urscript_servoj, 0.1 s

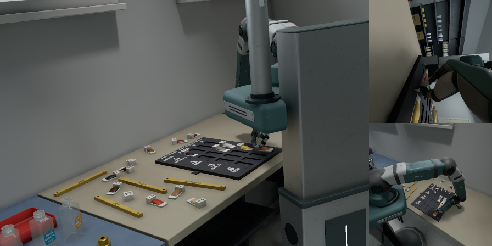R joints 10 78 76 90 135, 391 -46 32, -45 51 -73, -88 -42 25, 5, tips 15 33 124, 15 62 125, 7 44 65. Torso joints 799. Base. Camera -1019 707 582, 92 -30 -26, -34 -93 -11
servoj([0.1780, 1.3530, 1.3352, 1.5728, 2.3552])
rq_move(241)
set_thumb([0.015, 0.033, 0.124])
set_index([0.015, 0.062, 0.125])
set_middle([0.007, 0.044, 0.065])
set_torso([0.799])
set_base([0.000, 0.000, 0.0000])

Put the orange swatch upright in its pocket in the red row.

servoj([0.1758, 1.2876, 1.4344, 1.4535, 2.3573])
rq_move(255)
set_thumb([0.015, 0.039, 0.123])
set_index([0.017, 0.056, 0.124])
set_base([0.000, 0.000, 0.0004])
